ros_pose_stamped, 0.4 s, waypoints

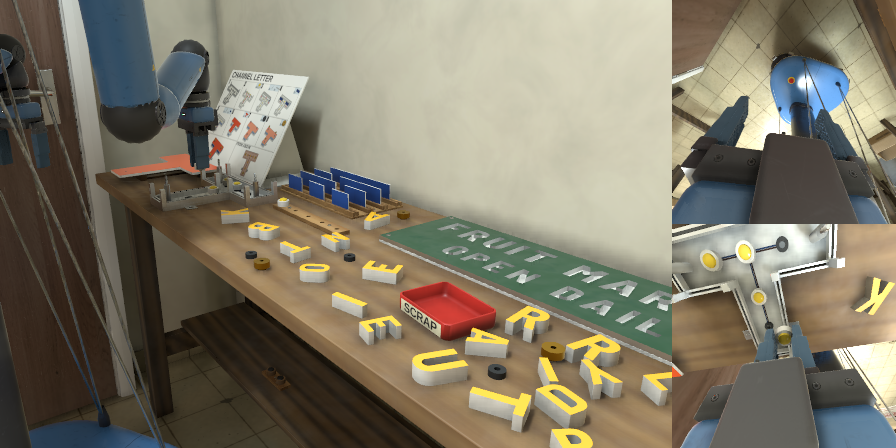R 414 -95 92, 0 -1 -100, -50 -87 1, 23. L 229 231 106, 0 0 -100, 10 -100 0, 94. Base. Camera -595 -892 360, 86 40 -32, 41 -91 -1
right_pose: {position: {x: 0.4143, y: -0.0946, z: 0.0920}, orientation: {x: 0.966, y: -0.258, z: 0.000, w: 0.005}}
right_gripper: {position: 0.0231}
left_pose: {position: {x: 0.2293, y: 0.2308, z: 0.1063}, orientation: {x: -0.999, y: -0.048, z: 0.001, w: 0.001}}
left_gripper: {position: 0.0940}
base: {forward: 0.0000, left: 0.0000, turn_left: 0.000}

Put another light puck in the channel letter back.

right_pose: {position: {x: 0.4133, y: -0.0550, z: 0.0500}, orientation: {x: 0.966, y: -0.258, z: 0.000, w: 0.002}}
right_gripper: {position: 0.0000}
left_pose: {position: {x: 0.2293, y: 0.2307, z: 0.1063}, orientation: {x: -0.999, y: -0.048, z: 0.001, w: 0.001}}
base: {forward: -0.0001, left: -0.0001, turn_left: 0.000}
